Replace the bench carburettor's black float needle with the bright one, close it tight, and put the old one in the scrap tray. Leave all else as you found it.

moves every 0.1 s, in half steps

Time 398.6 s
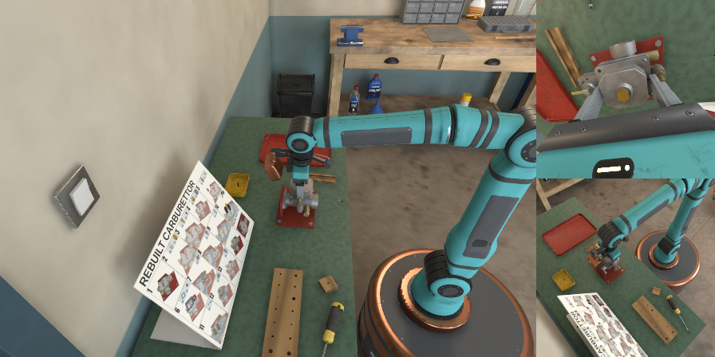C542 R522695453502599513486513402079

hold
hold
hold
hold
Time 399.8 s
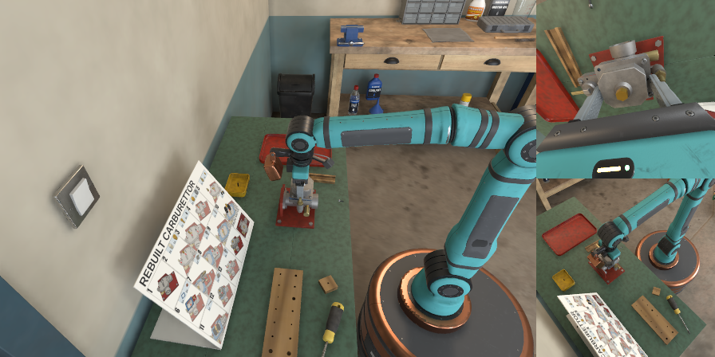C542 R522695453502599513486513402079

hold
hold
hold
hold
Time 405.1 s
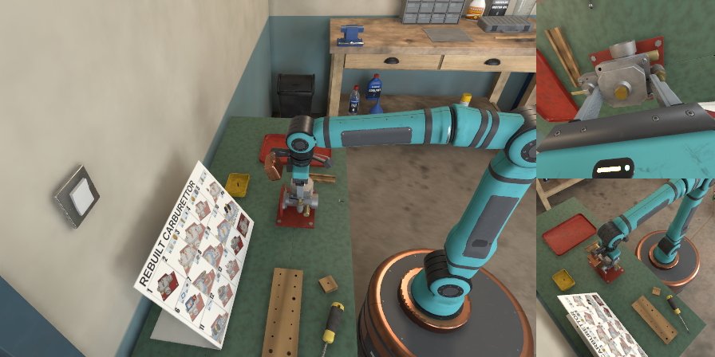C542 R522695453502599513486513402079

R502492498
R502486498
R502472496
R502460496
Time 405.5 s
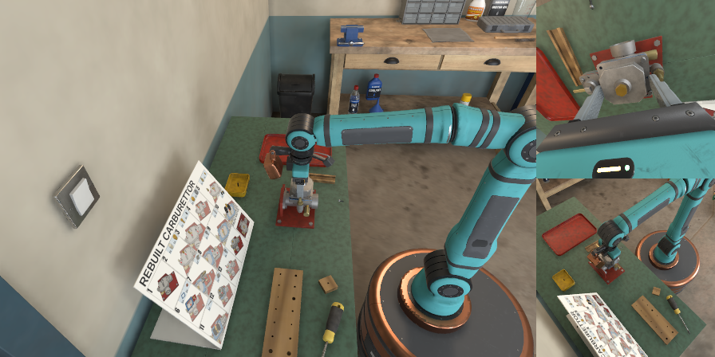C542 R522692453502599513486513402079

R501446492492498501500
R501438488486498501500
R499436486480500504500
R499442488480504504531
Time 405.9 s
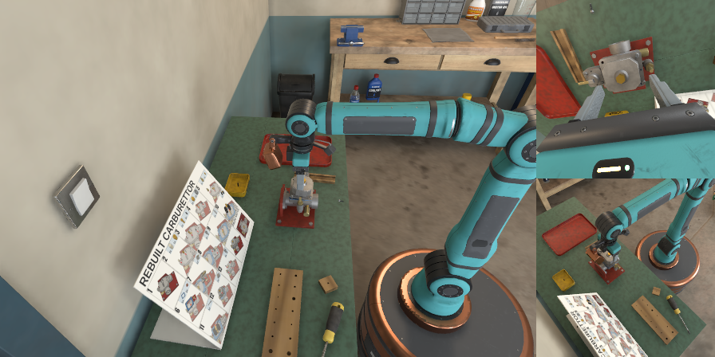C542 R521682451501600505486505401081

R499462490487518509500
R497480494495540513500
R496496496506572521500
R494500497513598527500
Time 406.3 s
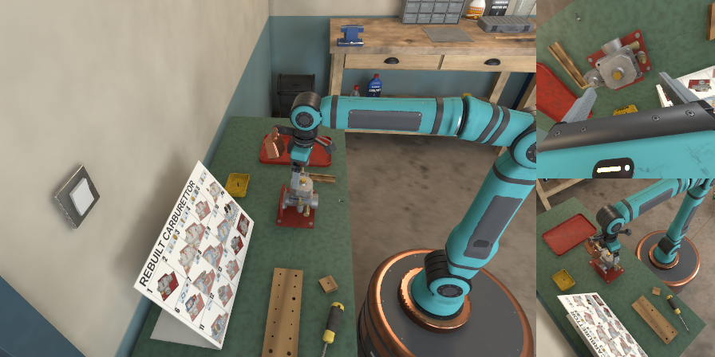C542 R520679450493600504459500409110

R494500499519610528500
R496498498523612526500
R498506502531608523500
R500514500536604520500
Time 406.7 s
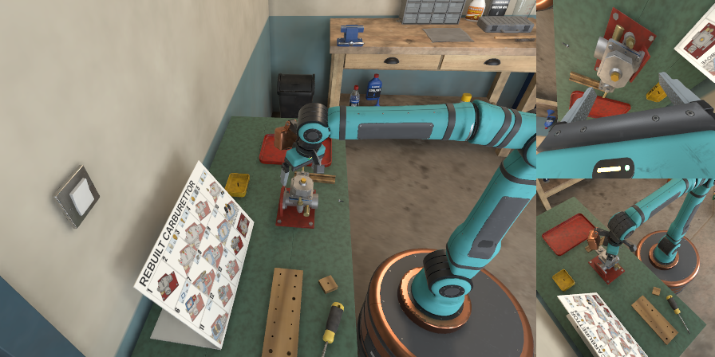C542 R519679450487596526411501454110

R504530498548598517500
R505546493558592512500
R508562497557574506500
R509570505544552501500
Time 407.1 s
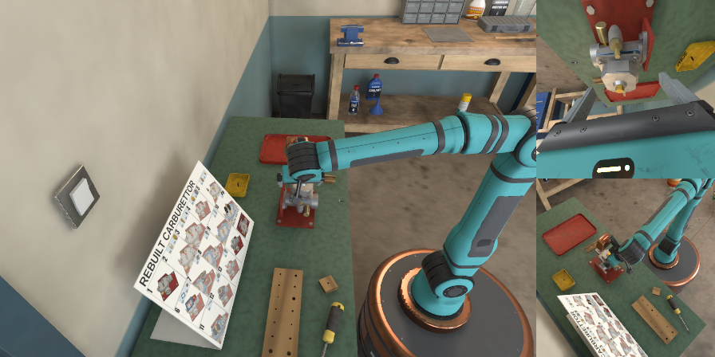C542 R520688449503582558400500504110

R510564515526530499500
R508554521512514499500
R506534517
R505518510
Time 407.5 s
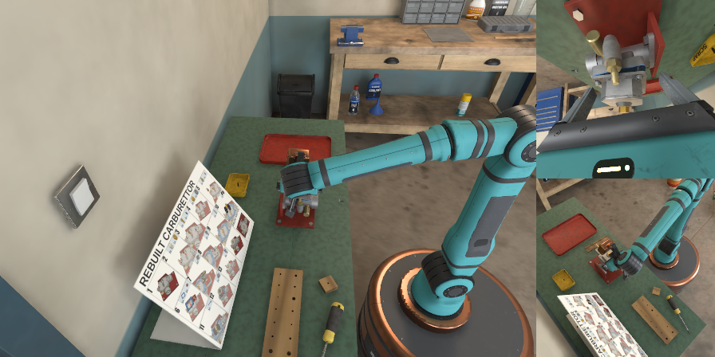C542 R521697453509577564401500513110

hold
hold
hold
hold
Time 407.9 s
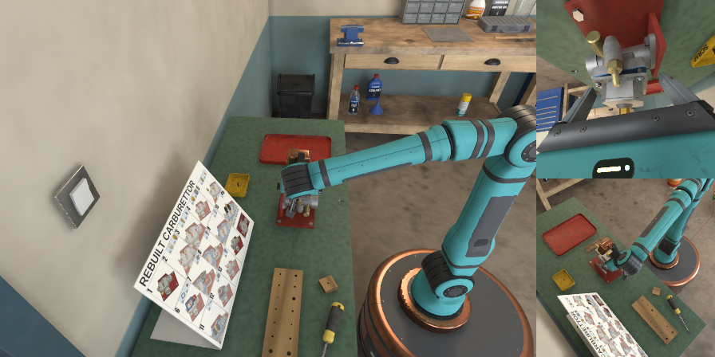C542 R521697453509577564401500513110

hold
hold
hold
hold
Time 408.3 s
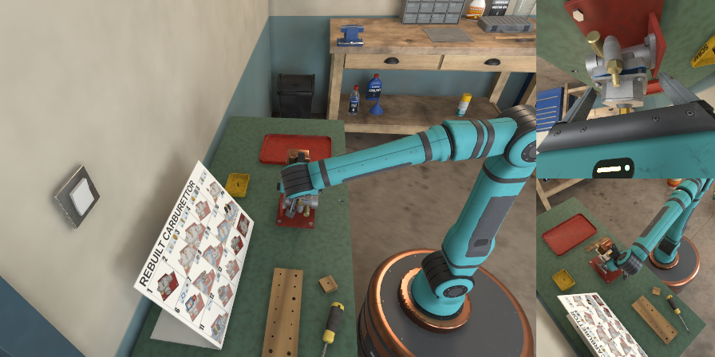C542 R521697453509577564401500513110

hold
hold
hold
hold
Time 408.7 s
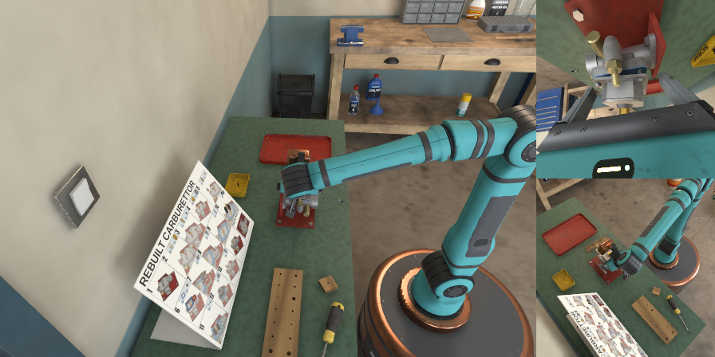C542 R521697453509577564401500513110

hold
hold
hold
hold
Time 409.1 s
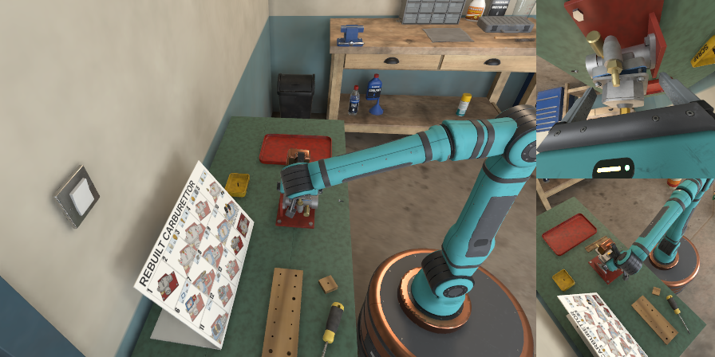C542 R521697453509577564401500513110

hold
hold
hold
hold
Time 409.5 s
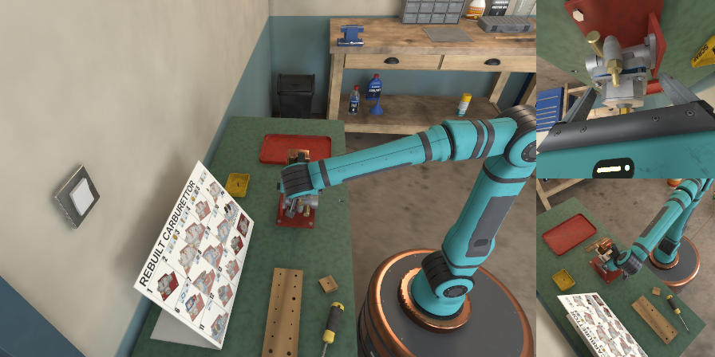C542 R521697453509577564401500513110

hold
hold
hold
hold
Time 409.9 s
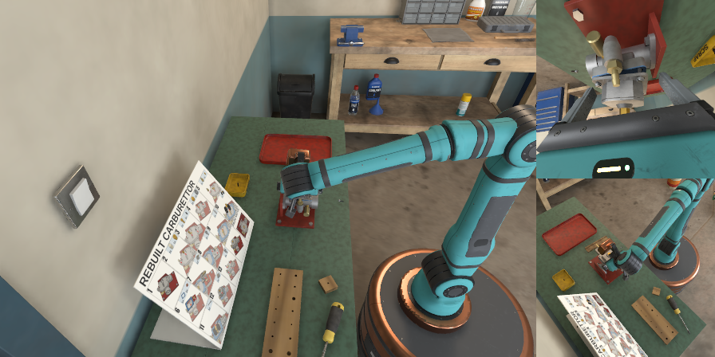C542 R521697453509577564401500513110

hold
hold
hold
hold
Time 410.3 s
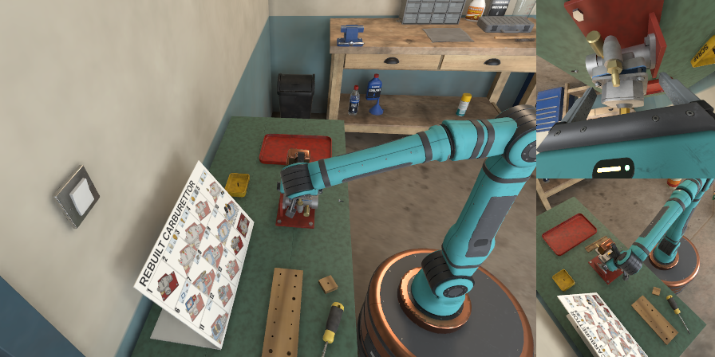C542 R521697453509577564401500513110

hold
hold
hold
hold
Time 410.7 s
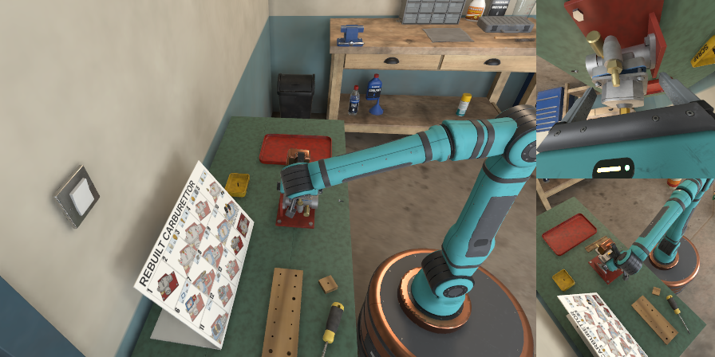C542 R521697453509577564401500513110

hold
hold
hold
hold
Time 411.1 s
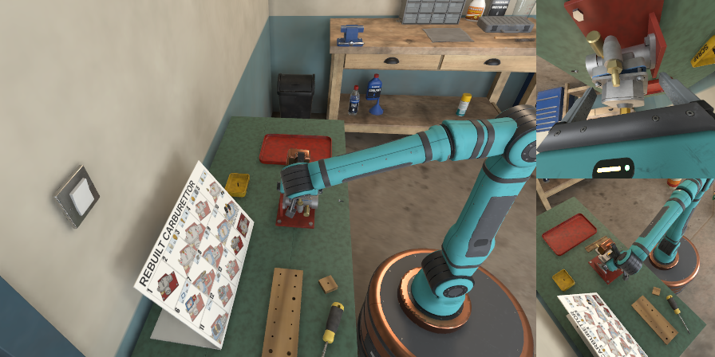C542 R521697453509577564401500513110

hold
hold
hold
hold
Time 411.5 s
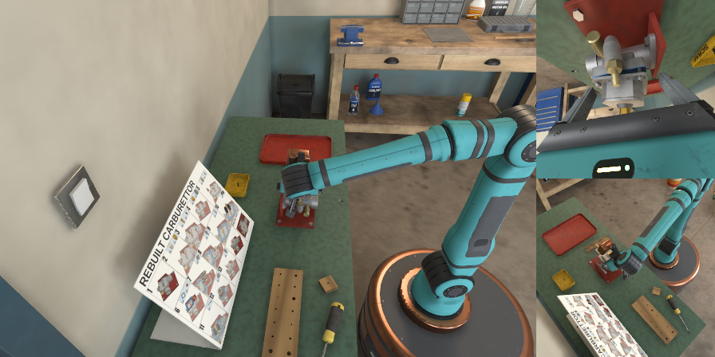C542 R521697453509577564401500513110

hold
hold
hold
hold
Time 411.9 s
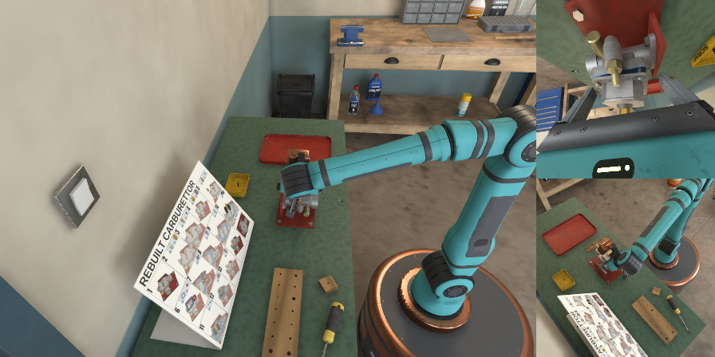C542 R521697453509577564401500513110

hold
hold
hold
hold
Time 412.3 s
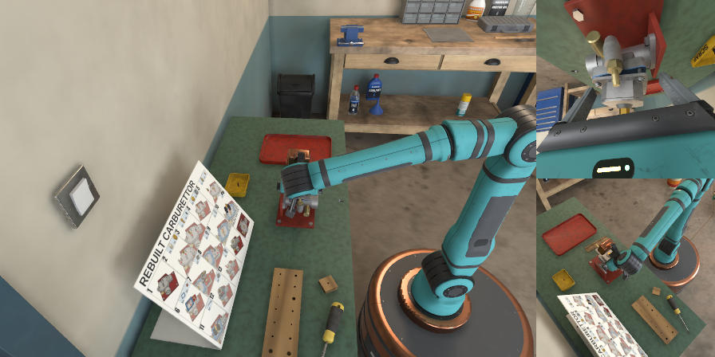C542 R521697453509577564401500513110

hold
hold
hold
hold
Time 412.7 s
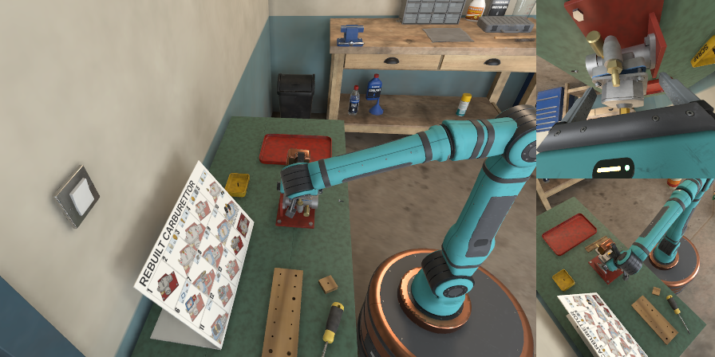C542 R521697453509577564401500513110

hold
hold
hold
hold
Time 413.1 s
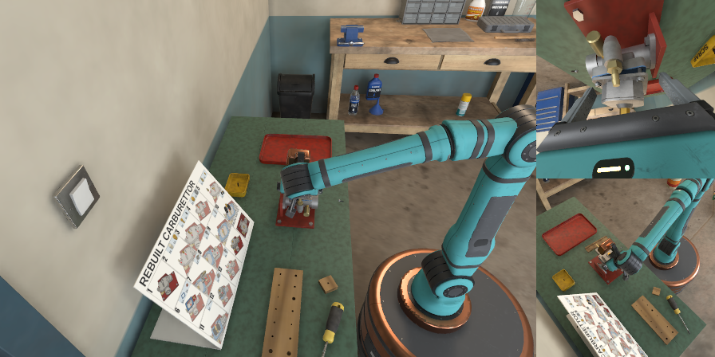C542 R521697453509577564401500513110

hold
hold
hold
hold
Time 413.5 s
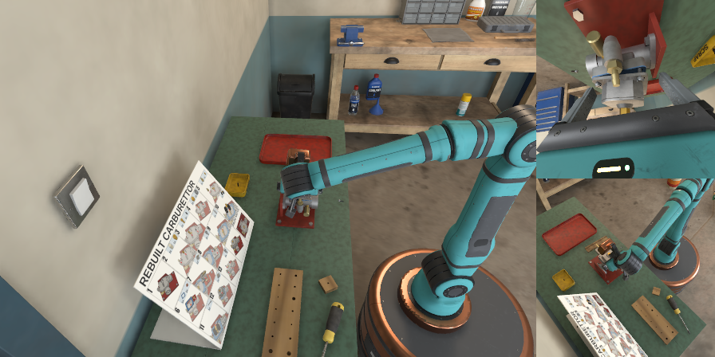C542 R521697453509577564401500513110

hold
hold
hold
hold
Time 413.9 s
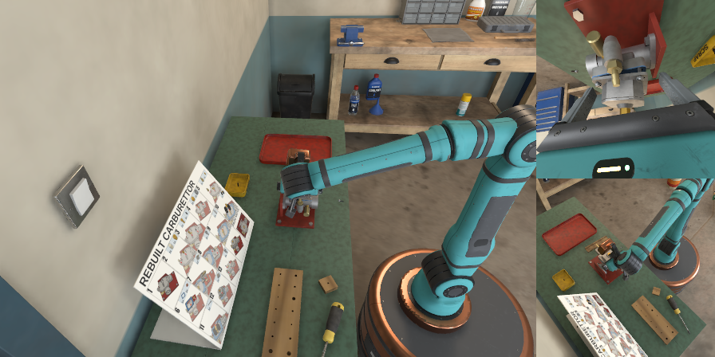C542 R521697453509577564401500513110

hold
hold
hold
hold
